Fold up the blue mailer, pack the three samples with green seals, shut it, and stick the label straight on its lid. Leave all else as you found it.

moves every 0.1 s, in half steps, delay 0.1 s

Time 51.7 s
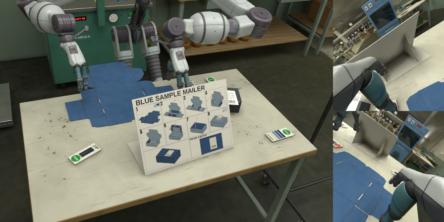C539 R417720572500600500543500410119t521486652i530630654m506630655e336686684 L528714563500600500457500590119t522514652i530370654m506370654e622663633

hold
R500492498 L500492498e494526509
R500476498498500500500e508504500 L500472498498500500500e481560522
R500458498e514504501 L500454498e468574534
R502446498498500500500e513494497 L500442498498500500500e457564537
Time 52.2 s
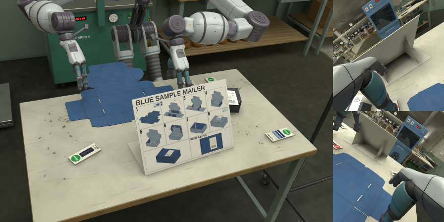C539 R417716572500600499543499410119t521486652i530630654m506630655e337686684 L528710562500600499457501590119t522514652i530370654m506370654e620669635

R500442498e508482494 L500440498e453546536
R498450500500500500500e507480495 L500452502498500498500e453532536
R500458500e507480497 L498462502e450528538
R500468502e507480497 L498472502500500500500e447530543
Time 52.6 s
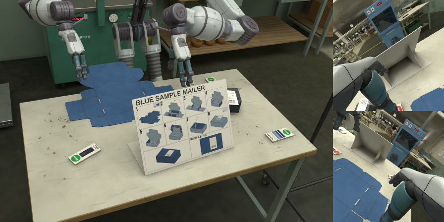C539 R417705571501600498543498410119t521486652i530630654m506630655e339683683 L528697562501600498457502590119t522514652i530370654m506370654e611679642

R499482504502500500500e506484499 L497490503502500500500e441536550
R499500504503500503500e506494501 L499510504502500500500e448548541
R499506504 Le468536522
R500506500502500500500
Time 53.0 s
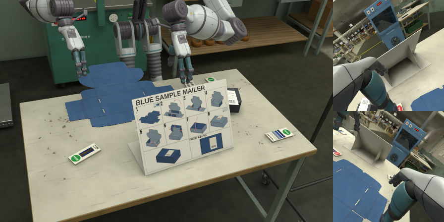C539 R417702572500600500543500410119t521486652i530630654m506630655e340680683 L527696563499600500457500590119t522514652i530370654m506370654e600686652

R501494496
hold
B498499500
B490497499
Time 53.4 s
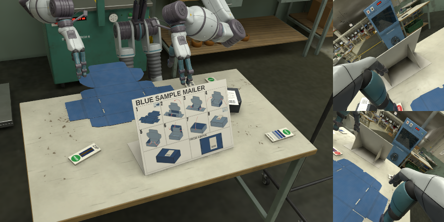C539 R417702572500600500543500410119t521486652i530630654m506630655e340680683 L528696563500600500457500590119t522514652i530370654m506370654e599689652

L500498502 B477493498
B462489497
B451485497
B444483496
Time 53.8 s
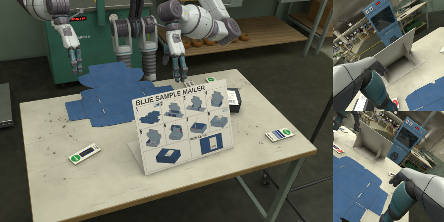C539 R409703580499600501542501409119t521486652i530630654m506630655e334680690 L520697570499600500457499590119t522514652i530370654m506370654e592688659

B443483496
L500500498 B447484496
B456486497
B467490497
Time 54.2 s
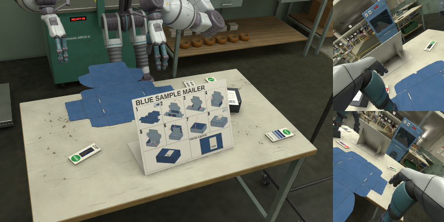C539 R390702601500600500541500409119t521486652i530630654m506630655e317680711 L500696590500600499459501591119t522514652i530370654m506370654e575688676

B481495498
B494497499
B501495500
B501490499
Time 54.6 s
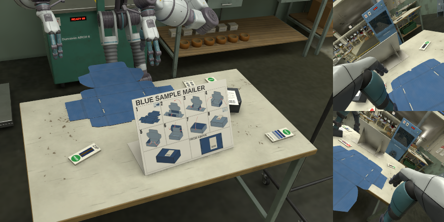C539 R384702607500600500541500409119t521486652i530630654m506630655e310680719 L494695595500600499459501591119t522514652i530370654m506370654e568688683

B498484498
B496478496
B495473496
B495469496
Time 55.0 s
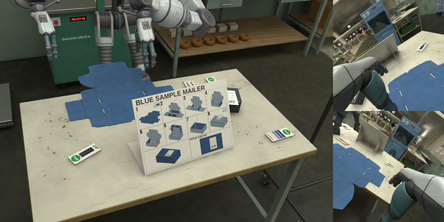C539 R376702604500600500540500408119t521486652i530630654m506630655e305680717 L487696592500600500460500592119t522514652i530370654m506370654e562688680

B495467495
B495465495
B495464495
B495463495
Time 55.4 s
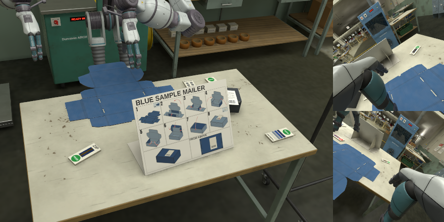C539 R361702601500600500539500408119t521486652i530630654m506630655e291680716 L471696587500600500461500592119t522514652i530370654m506370654e548688675

B495464494
B495467495
B496470496
B496474496
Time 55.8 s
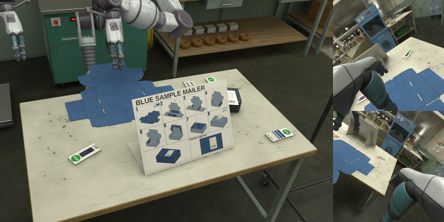C539 R343702599500600500537500407119t521486652i530630654m506630655e276680714 L453696583500600500462500593119t522514652i530370654m506370654e532688669

B497478497
B498484498
B499489498
hold
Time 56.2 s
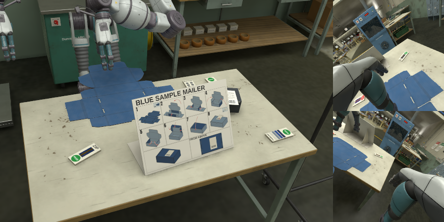C539 R334702597500600500537500407119t521486652i530630654m506630655e266680713 L444696580500600500463500593119t522514652i530370654m506370654e522688665

hold
hold
hold
hold
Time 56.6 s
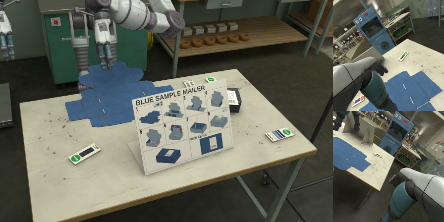C539 R334702597500600500536500407119t521486652i530630654m506630655e265680713 L444696580500600500463500593119t522514652i530370654m506370654e521688665

hold
R558500491498476498500t500502501i500498501m500497500 L547500490502522502500t500498501i500502501m500503500
R617498481497450493500t500506501i500496501m500498500 L599500481501544504500t500494501i500504501m500502500
R642496479495440493500t500501500i500499500m500499500 L629500476501552506500t500499500i500501500m500501500
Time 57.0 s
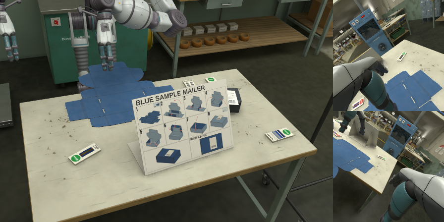C539 R341702596501600499547499412119t521488652i530628654m506629654e264680710 L449696579500600500473500596119t522512652i530372654m506371654e524688667

R637496482495440493500t500502500i500498500m500497500 L627502475500552508500t500498500i500502500m500503500e605458579
R622498485496444491500t500503500i500496500m500495500 L614500479500550508500t500497500i500504500m500505500
R607498487496446491500t500505501m500495500 L601496480501546506500t500495501i500505501m500505500
R591500490498454491500t500506501i500494500m500495500e505466395 L586500483501540506500t500494500i500506500m500505500
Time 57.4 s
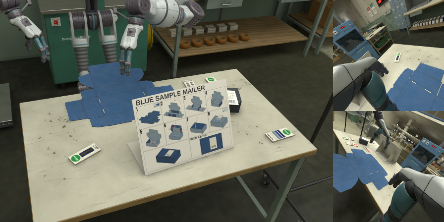C539 R369702592506600498579494439111t522492653i530623655m506625654e260671684 L474696574496600502510498599111t522508653i530377655m506375654e546679682

R576498491497462493500i500498500m500499500e510472412 L571502483499532506500t500495501i500502500m500501500
R567498493497466493500t500511501i500494501m500497500e512470421 L561506485499528504500t500487502i500507501m500504500
R563498492499468494500t500501500i500498500e528506432 L556504486499528504500t500499500i500501500m500502500
R564498490499466494500t500501500i500497500m500495500e555562447 L547514484499528504500t500499499i500503500m500505500
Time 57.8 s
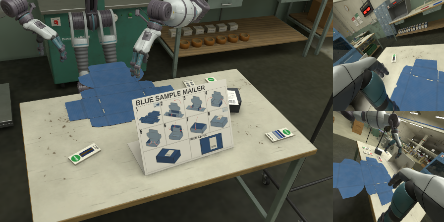C539 R385701590510599498593490464099t522501654i530618655m506621654e261663663 L488697571494600504534498594097t522498654i530382655m506379654e554674689

R568500489497464493500t500502500i500499500m500498500e580600455 L535530483501530504500t500499500i500501500m500502500
R572500490497462493500t500498499i500501500e595606454 L527538481501534504500t500502499i500499499m500501500
R575506494498456491500t500501499i500497500m500497500e594586449 L514558474501540504500t499498500i500502500m500503500
R574512500496450489500t500499500i500499500m500499500e583560449 L497580469501546504500t500497500i500501500m500502500
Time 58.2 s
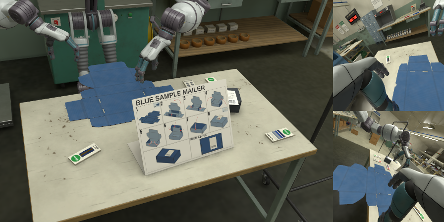C539 R400701588515599500598485491097t522500653i530617655m506618654e276680652 L495703568493600506556499583096t522499653i530383655m506382654e554672688

R545532518501458476500t500511501i500493500m500496500e527522490 L481600465501550504500t500486501i500508501m500506500
R507554543509474459500t500503500i500499500m500498500e461488545 L473608463501552504500t500499500i500501500m500502500
R474570560513484450500t500503500i500497500m500495500e428474580 L469604464499552504500t500500499i500503499m500504500
R460578567512488445500t500501499i500496500m500495500e442490593 L468600468499550504500t500497500i500502500m500503500
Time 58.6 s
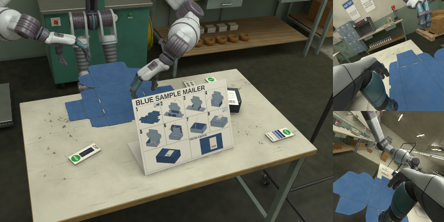C539 R409709594535593508592464516088t522506654i530612655m506615654e283686649 L492725560491599510583502556085t522493654i530388655m506386654e544677678

R457584564514490446500t500503500i500496500m500495500e479536610 L479574477500536502500t500501500i500499500m500502500
R459590564514490448500t500503500i500496500m500495500 L492536488500518500500t500499500i500502500
R463596565514488448500t500504500i500496500m500495500 Lt500503500i500500499
R465600566514486448500t500504500i500496500m500495500 Li500501500
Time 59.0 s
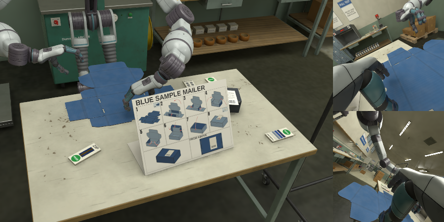C539 R401726609567572520569430518080t522508653i530608655m506609654e278692672 L488738556492599512593503537083t522493654i530389655m506389654e532679666

R475608556513488460500i500496500m500495500e565570558 Lt500502500
R491616539509494477500t500504500i500496500m500495500e557552529
R501588521504496491500t500504500i500496500m500495500e539532509
R502544509t500504500i500496500
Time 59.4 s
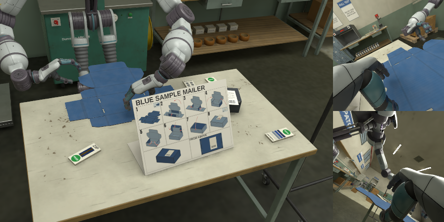C539 R398748619582550529547413516070t522512653i530603655m506602654e291708686 L488737556492599512593503537085t521495654i530389655m506389654e532679666

Ri500498500m500499500
Rt500510499i500493499m500496499
R497502503t499500500i500499500m500499500
Rt500503500i500498500m500499500
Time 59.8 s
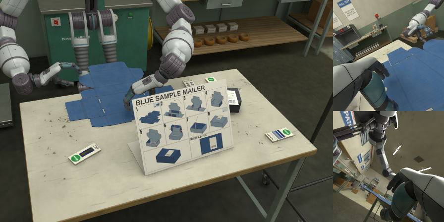C539 R399750620582550529547413517058t522519653i530597654m506599654e294710686 L488737556492599512593503537085t521495654i530389655m506389654e532679666

Rt500497500i500503500m500502500
R500502500m500501500 L500502498
Rt500498500
L500500500
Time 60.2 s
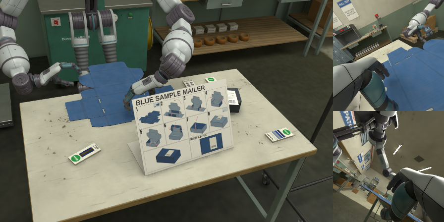C539 R398751620581550530547413517062t521517653i530599654m506600654e293710686 L488737556492599512593503537085t521495654i530389655m506389654e532679666

hold
hold
R528504512t500503500i500498500m500498500 L500540500
R556508525t500504500m500499500 L500578502
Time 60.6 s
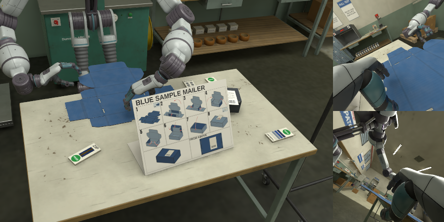C539 R399751620581550529547414517063t521516653i530599654m506600654e293710686 L488738556492599512593503537085t521495654i530389655m506389654e532679666

R564506527500502500500t501514499i500492500m500496500 L497582503
R553494520t500502500i500498500m500498500e516512510 L502550498
R545492518t500502500i500496500m500495500e511508505 L502528500
R538494515504502501500t499501500i500495500m500495500e509508506 Lt496499500
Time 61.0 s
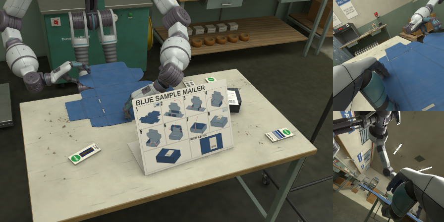C539 R411751626581550529547414517051t522524653i530595654m506596654e298713688 L488749556493599512593503537086t524496654i530389655m506389654e527682665

R525468499518508504500t500498500i500495500e493498511 L503528503
R511440486531514509500i500495500m500496500e473484512 Lt496498500
R505422479536518512500i500496500m500496500e459474511 Lt496497500
R506414475538520513500i500496500m500496500e454468506 Lt495497500m499500502
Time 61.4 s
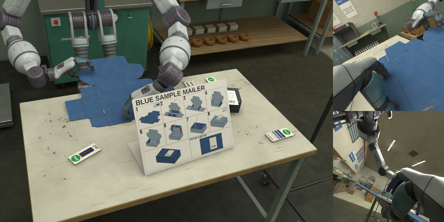C539 R415743626581550531552415500048t521521653i529589654m506591654e296712690 L488749556493599511593502538086t524496653i530389655m506389653e527682665

R507406469540520513500i500496500m500496500e448460494
R509402461542520516500i500496500m500496500e443450479 Lt495497500
R513402454539522519500i500496500m500496500e439440460 Lt494497500
R516400448538522521500i500496500m500496500e436428438 Lt494496500
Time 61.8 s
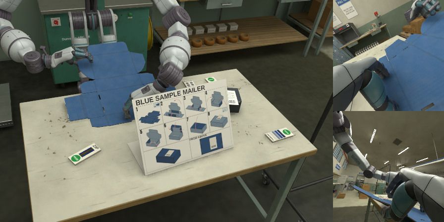C539 R417723620580550535560426469044t521520653i529584654m506586654e286704688 L488749556493599511593503538086t523496653i530389655m506389654e528682665

R519404443536522521500i500496500m500496500e437412416
R520406437534520520500i500495500m500496500e440394392 Lt494496500
R521414433532518522500i500495500m500496500e454390387 Lt494496500
R524424432530518523500i500495500m500496500e474404396 Lt493496500
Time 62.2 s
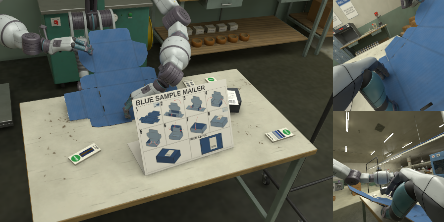C539 R420703609577553537564448443039t521520653i529578655m506581654e273685670 L488749556493599511592503538086t523496653i530389655m506389654e528682665

R524430430526516522500i500495500m500496500e492426408 Lm500500502
R524438432524514520500i500495500m500496500e506446421 Lt493495500
R520450441521510517500i500495500m500496500e513462435
R515462450515506514500i500495500m500496500 Lt492495499
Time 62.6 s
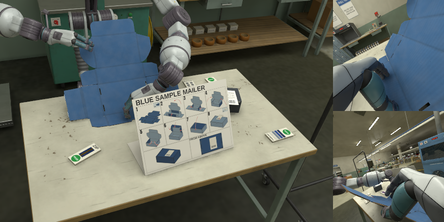C539 R425689596572557540563470429033t521520653i529572655m506576654e270670650 L488749556493599511592503538086t522496653i530389655m506389655e528683665

R509482469510504509500i500495500m500496500
Ri500495500m500496500 L503524503
Ri500496500m500496500 L508492512506510501500
R501502496m500495500 L511454525510520502500m500501501
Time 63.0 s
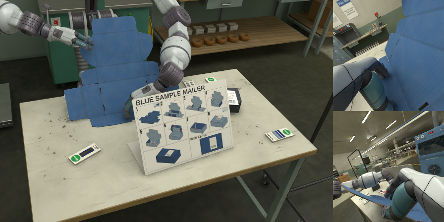C539 R426686591570558542563478426028t522520653i529566655m506571654e272666643 L488749556492599511593503537084t518493653i530389655m505388655e528683666

R499504504498500498500m500495500 L495426548509520504500t502501501m501502500
R495510515497500497500m500496500 L478426571507516504500t505503501m500501499e545488537
R489528532496500499500t500514499i500494498m500499499 L476472570506512501500t506503501m500500499
R484540542496498499500t501524496i500487495m500497497 L483512547506508501500t504502500
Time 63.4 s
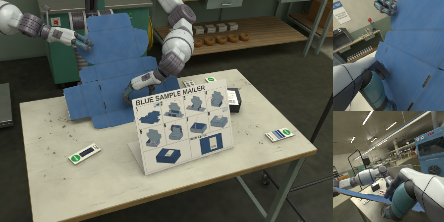C539 R425687592571558541563476426024t522521653i529565655m506565654e271666644 L486736567492598516597503526083t518493653i530389655m506390655e534680669

R485556540t502533493i499482492m500494496 L490542526505506503500
R486566534500500500500t502526492i499485492m500494496 L492550517
R490570526504500501500t503524493i500485493m500491497 L493544515502502500500
R494570519508500502500i501484493m501491497 L495536515502502500500i501499499
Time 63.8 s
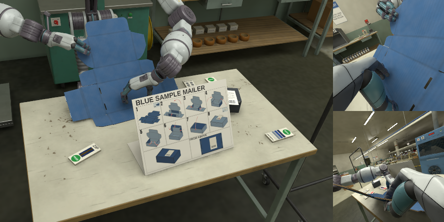C539 R422699601571558540563474427001t521538651i529556651m506563652e268667651 L484743573491598518597504522084t521495653i530390655m506389655e535683673

R498572508507500504500t503524493m501490497 L495542515
R502574498507500504500t503527491m501490496 L495552515502502498500
R503550495505500503500e512522501 L497542512
R502522498e503504497 L500532508m500499501
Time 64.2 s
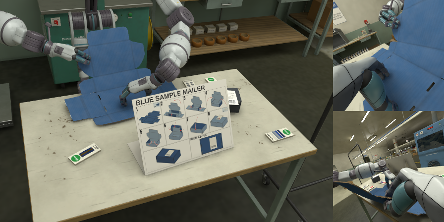C539 R421713603570557543563479425000t522538652i529555652m506560653e270675657 L483748575491598518598505522085t521495653i530389654m506390654e533686675

R497516514489496493500e499514524
R489526532477492484500 Li499500501
R484536545472490479500 L506524510m500497502
R482542551469488474500 L525502518504498501500t500502501i500498501m500494502
